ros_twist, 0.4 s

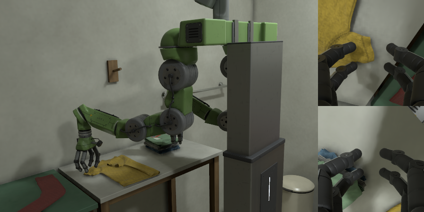R 388 -131 90, 0 0 -100, -56 83 0, 27, tips 18 -21 146, 18 21 146, -18 21 147, -18 -21 147. L 550 318 46, 0 0 -100, -28 96 0, 46, tips 18 31 146, 18 -31 146, -18 -31 147, -18 31 147. Base. Camera -606 999 579, 69 -70 -20, -72 -70 -4

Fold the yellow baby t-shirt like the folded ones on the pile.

right_twist: {linear: {x: 0.000, y: 0.000, z: 0.000}, angular: {x: 0.00, y: 0.00, z: 0.00}}
right_gripper: {position: 0.027}
right_thumb: {thumb_x: 0.000, thumb_y: 0.000, thumb_z: 0.000}
right_index: {index_x: 0.000, index_y: 0.000, index_z: 0.000}
right_middle: {middle_x: 0.000, middle_y: 0.000, middle_z: 0.000}
right_ring: {ring_x: 0.000, ring_y: 0.000, ring_z: 0.000}
left_twist: {linear: {x: 0.001, y: -0.009, z: -0.030}, angular: {x: 0.00, y: 0.01, z: 0.35}}
left_gripper: {position: 0.046}
left_thumb: {thumb_x: 0.000, thumb_y: 0.000, thumb_z: 0.000}
left_index: {index_x: 0.000, index_y: 0.000, index_z: 0.000}
left_middle: {middle_x: 0.000, middle_y: 0.000, middle_z: 0.000}
left_ring: {ring_x: 0.000, ring_y: 0.000, ring_z: 0.000}
cmd_vel: {linear: {x: 0.000, y: 0.000}, angular: {z: 0.000}}
